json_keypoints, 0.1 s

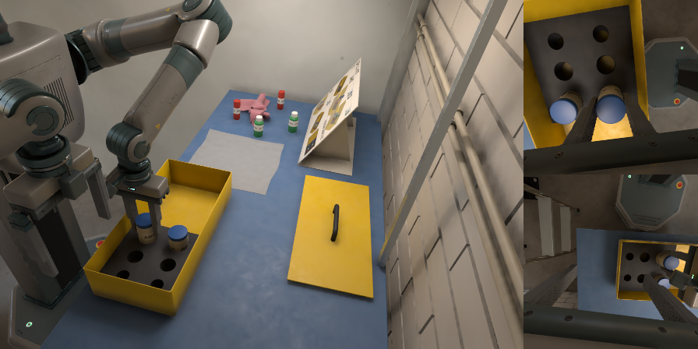R 445 -275 254, 0 0 -100, 0 100 0, 128. L 430 -80 77, 0 0 -100, -100 -8 0, 47. Base. Camera 861 -576 765, -21 75 -63, 94 32 6
{"right": {"points": [445.4, -275.1, 374.3, 445.1, -348.8, 254.1, 445.2, -200.8, 254.4]}, "left": {"points": [430.4, -79.8, 197.0, 396.3, -82.4, 77.2, 463.4, -77.0, 76.9]}, "base": [0.0, 0.0, 0.000]}

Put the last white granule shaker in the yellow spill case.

{"right": {"points": [445.2, -275.0, 374.3, 444.9, -348.8, 254.2, 445.0, -200.8, 254.4]}, "left": {"points": [429.4, -79.2, 178.2, 397.9, -81.8, 58.3, 460.3, -76.7, 58.1]}, "base": [0.0, 0.1, 0.000]}
